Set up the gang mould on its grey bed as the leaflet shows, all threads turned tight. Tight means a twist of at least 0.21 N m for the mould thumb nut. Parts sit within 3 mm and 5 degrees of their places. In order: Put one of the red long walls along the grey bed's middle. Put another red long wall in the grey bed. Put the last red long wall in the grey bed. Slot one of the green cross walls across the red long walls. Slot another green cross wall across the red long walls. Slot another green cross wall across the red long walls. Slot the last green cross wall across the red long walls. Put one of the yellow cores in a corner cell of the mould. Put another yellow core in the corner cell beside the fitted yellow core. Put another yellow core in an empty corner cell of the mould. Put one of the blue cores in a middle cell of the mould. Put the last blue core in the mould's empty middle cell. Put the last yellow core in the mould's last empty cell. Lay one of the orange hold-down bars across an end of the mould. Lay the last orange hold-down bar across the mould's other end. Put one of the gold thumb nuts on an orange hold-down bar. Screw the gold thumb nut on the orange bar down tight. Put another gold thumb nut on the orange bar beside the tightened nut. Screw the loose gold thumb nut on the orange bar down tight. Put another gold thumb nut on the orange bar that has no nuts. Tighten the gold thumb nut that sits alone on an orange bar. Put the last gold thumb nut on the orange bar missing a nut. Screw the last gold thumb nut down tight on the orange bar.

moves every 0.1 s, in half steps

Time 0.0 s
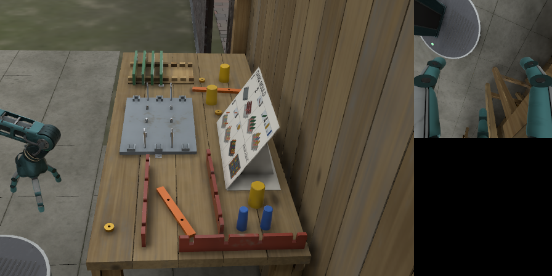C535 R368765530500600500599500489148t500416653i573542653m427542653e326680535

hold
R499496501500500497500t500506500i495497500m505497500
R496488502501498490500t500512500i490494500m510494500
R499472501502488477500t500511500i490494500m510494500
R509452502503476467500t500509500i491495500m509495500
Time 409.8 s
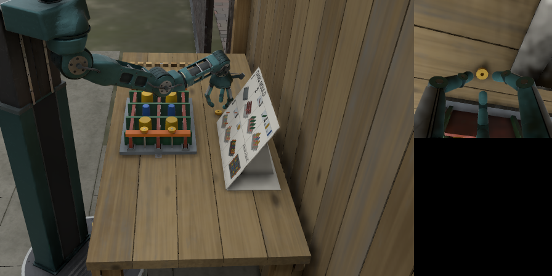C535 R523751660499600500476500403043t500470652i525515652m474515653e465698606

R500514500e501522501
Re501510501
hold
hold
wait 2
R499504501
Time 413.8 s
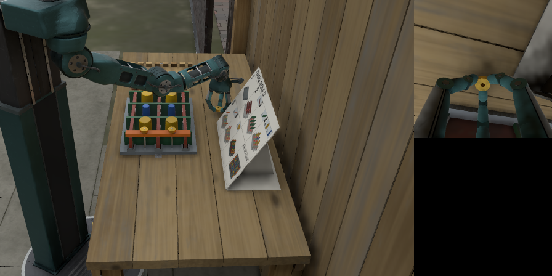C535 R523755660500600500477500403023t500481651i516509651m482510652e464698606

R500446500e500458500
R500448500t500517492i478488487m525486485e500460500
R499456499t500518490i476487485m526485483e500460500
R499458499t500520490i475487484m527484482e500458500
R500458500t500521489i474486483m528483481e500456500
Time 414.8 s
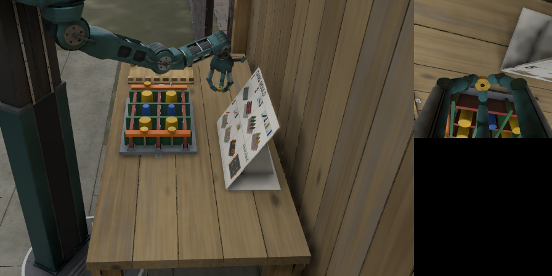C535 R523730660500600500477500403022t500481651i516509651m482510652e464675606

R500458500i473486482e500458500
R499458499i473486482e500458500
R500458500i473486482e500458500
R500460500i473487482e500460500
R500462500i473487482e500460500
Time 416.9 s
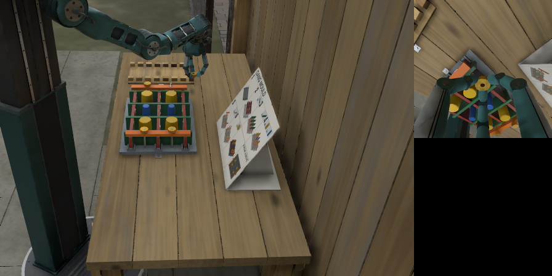C535 R492723674501600496540496409022t500481651i516509651m483510652e451666613

R391528531504434504500t499521489i473488483
R406528523504444504500t499521489i473488483
R438532514503464503500t499521489i473488483
R469532507503482503500t499521489i473488483
R489522501t499521489i473488483
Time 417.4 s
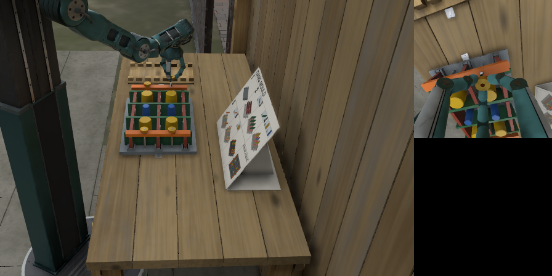C535 R471732679500600500575500434022t500481651i516509651m483510652e443671616

Rt499521489i473488483
Rt499521489i473488483
Rt499521489i473488483
Rt499521489i473488483
Rt499521489i473488483m530482478
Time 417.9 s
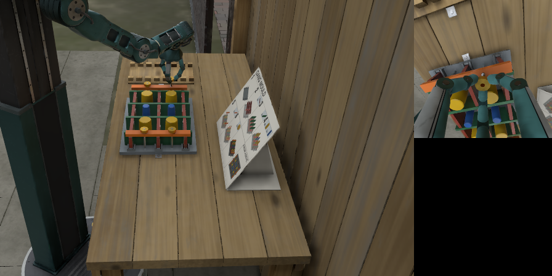C535 R471733679500600500575500434022t500481651i516509651m483510652e443671616

Rt499521489i473489483m530482478
Rt499521489i473489483m530482478
Rt499521489i473489483m530482478
Rt499521489i473489483m530482478
R500500500t499521489i473489483m530482478
R501504501497500500500t499521489i473489483m530482478
R503508503494500500500t499521489i473489483m530482478
R502508504t499521489i473489483m530482478
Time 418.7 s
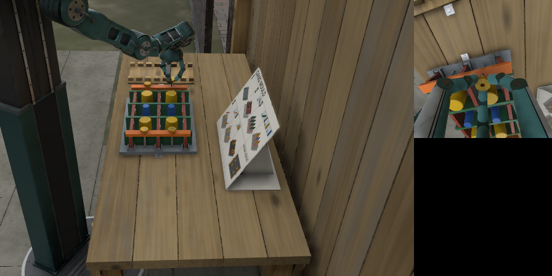C535 R471734680499600498575499434022t500481651i516509651m483510652e444669618

R500508503t499521489i473489483m530482478
R500510500t499521489i473489483m530482478
R499510499t499521489i473489483m530482478
R500510500t499521489i473489484m530481478
R500510500t499521489i473489484m530481478
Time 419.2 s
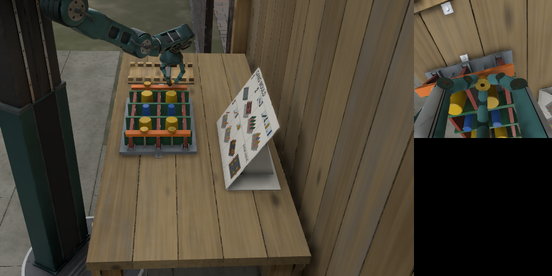C535 R471737680499600498575499434022t500481651i516509651m483510652e444667618

R500508500t499521489i473489484m530482478
R500508500500502500500t499521489i473489483m530481478
R501504499500516500500t499521489i473489483m530481478
R501502499500534500500t499521489i473489483m529482479
R501502499500554500500t499521489i473489483m530482478
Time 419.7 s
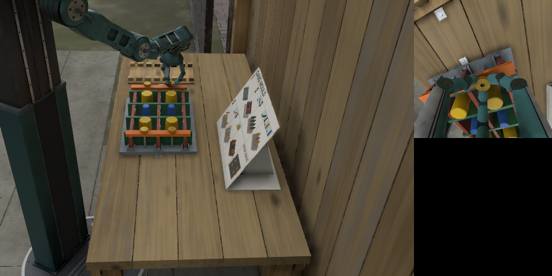C535 R471738680499600498563499422022t500481651i516509651m483510652e443670617

R501502499500572500500t499521489i473489483m530482478
R501502499500582500500t499521489i473490484
R501502499500584500500t499521489i473490484m530482479
R500502497501584499500t499521489i473490484m530482479
R500502497500582497500t499521489i473490484
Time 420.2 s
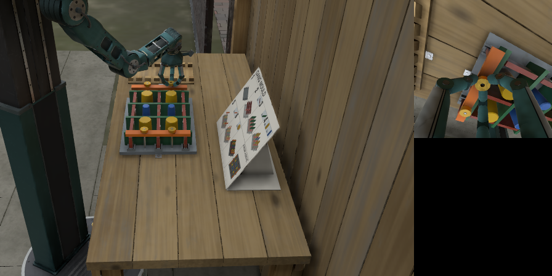C535 R471738680498600500492499400022t500481651i516509651m483510652e434682609

R501502499499568499500t499521489i473490484m530481478
R500502500500552500500t499521489i473490484m530482478
R500502500500530500500t499521489i473490484m530482479
Rt499521489i473490484m530482479
Rt499521489i473490484m530482478
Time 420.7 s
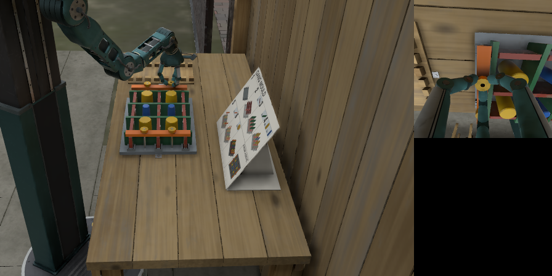C535 R471738680498600500460499408022t500481651i516509651m483510652e430685608

Rt499520489i473490484m530482479
Rt499517492i478491488m525485484
R500500500499498499500t500507497i491497496m510494495
R499498501494496497500t500499500i501500500m500500501
R499498501494490497500t500499500m499501500
R499498501499484499500t500498500i501501500m499501500
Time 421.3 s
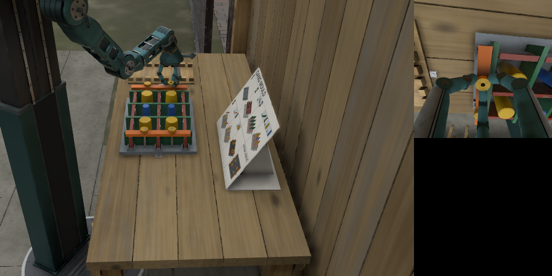C535 R471738680499600497465497406026t500479652i518510652m481511653e430684609

R500498500497470500500i501501499m499501499
R500500500493454502500t500495500i504502500m496502500
R499500501482430502500t500493500i506503500m495503500
R499500504473406500500t500493500i505503501
R497498506476396497500t500497501i504502501
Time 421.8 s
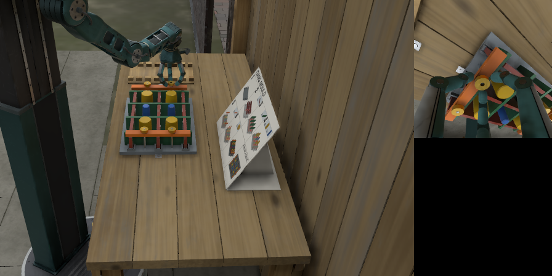C535 R471738680505598483526482405039t500471652i523513652m476514652e436676616

R497498503481394494500
R497498500490394493500
R497496497497394497500
R498498496500394500500
R501498496501394501500
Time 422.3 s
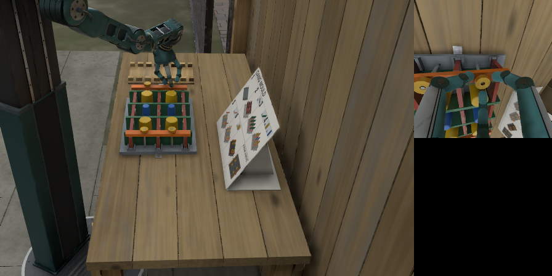C535 R471737680524597493593475472041t500471653i525514652m475514652e439666623

R501500496499394501500
R501500499499394501500
R500500500500394500500
R500498497500394500500
R501500496500394500500
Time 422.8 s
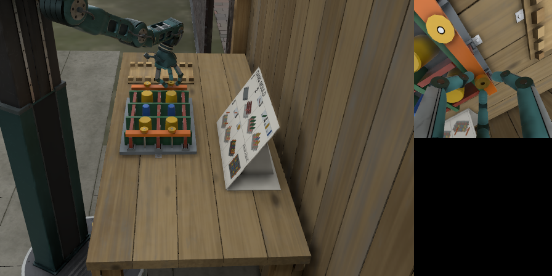C535 R471737679519597516574476562041t500471653i525514652m475514652e440661626

R501500499500394500500
R501498499500394500500
R501498499499394501500
R500500500497394500500
R501500501500394500500
